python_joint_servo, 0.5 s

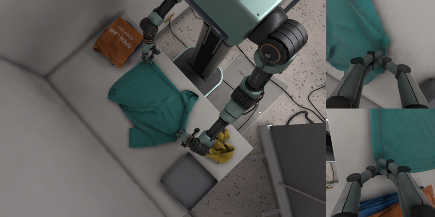R joints -33 -2 101 18 -51 -14, 271 -177 42, 29 27 -92, 95 1 31, 0, tips 0 -8 146, 12 3 148, -12 3 146. L joints 7 14 58 43 -65 -108, 437 252 22, 11 -41 -91, 0 91 -41, 0, tips 0 0 145, 12 -2 147, -12 -4 147. Torso joints 941. Base. Camera 496 179 1322, -7 -7 -99, -74 67 0
right.servo_j([-0.581, -0.033, 1.759, 0.315, -0.898, -0.236])
right.gripper.move(0.000)
right.move_thumb(0.000, -0.008, 0.146)
right.move_index(0.012, 0.003, 0.148)
right.move_middle(-0.012, 0.003, 0.146)
left.servo_j([0.116, 0.240, 1.020, 0.752, -1.142, -1.887])
left.gripper.move(0.000)
left.move_thumb(0.000, 0.000, 0.145)
left.move_index(0.012, -0.002, 0.147)
left.move_middle(-0.012, -0.004, 0.147)
torso.move(0.941)
base.move(0.000, 0.000, 0.000)

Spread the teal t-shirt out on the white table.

right.gripper.move(0.001)
right.move_thumb(0.000, 0.007, 0.138)
right.move_index(0.012, -0.011, 0.141)
right.move_middle(-0.012, -0.006, 0.142)
left.servo_j([0.118, 0.250, 1.014, 0.763, -1.142, -1.893])
left.gripper.move(0.028)
left.move_thumb(0.000, 0.024, 0.145)
left.move_index(0.012, -0.026, 0.146)
left.move_middle(-0.012, -0.027, 0.146)
